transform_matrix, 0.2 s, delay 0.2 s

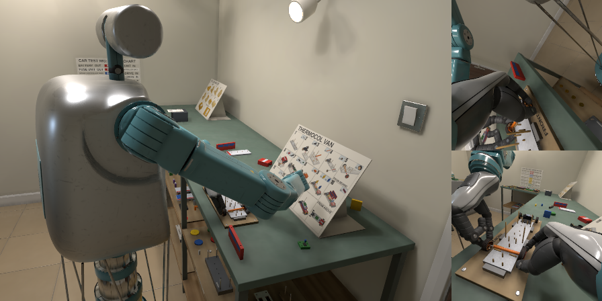R 454 -64 27, -50 23 -83, 29 95 9, 11, tips 14 29 124, 15 66 126, 7 44 63. L 356 -32 32, 30 -8 -95, 24 97 0, 2, tips 15 -35 124, 16 -59 126, 6 -44 74. Base. Camera -147 -810 600, 52 78 -35, 84 -54 4
right matrix: -0.815 0.288 -0.502 0.454 0.197 0.954 0.227 -0.064 0.544 0.086 -0.834 0.027; gripper: 0.011; thumb: 0.014 0.029 0.124; index: 0.015 0.066 0.126; middle: 0.007 0.044 0.063
left matrix: -0.924 0.240 0.297 0.356 0.227 0.971 -0.076 -0.032 -0.307 -0.003 -0.952 0.032; gripper: 0.002; thumb: 0.015 -0.035 0.124; index: 0.016 -0.059 0.126; middle: 0.006 -0.044 0.074
base: 0.000 0.000 0.000

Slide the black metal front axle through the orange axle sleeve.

right matrix: -0.811 0.308 -0.498 0.456 0.214 0.947 0.238 -0.065 0.545 0.086 -0.834 0.024; gripper: 0.000; thumb: 0.015 0.039 0.122; index: 0.017 0.053 0.122
left matrix: -0.924 0.240 0.297 0.358 0.228 0.971 -0.076 -0.034 -0.307 -0.003 -0.952 0.032; index: 0.016 -0.059 0.125; middle: 0.006 -0.044 0.075
